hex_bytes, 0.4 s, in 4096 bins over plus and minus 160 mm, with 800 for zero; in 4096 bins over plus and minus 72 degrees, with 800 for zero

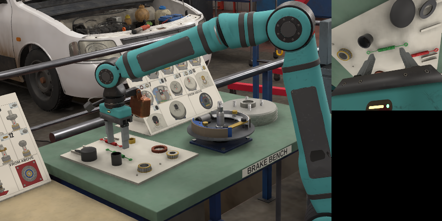R -183 610 1632, 1 100 0, -65 0 76, 70. Camera 1466, -2 30 95, 100 5 0

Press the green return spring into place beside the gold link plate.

7FD7FD8A28008008005E1
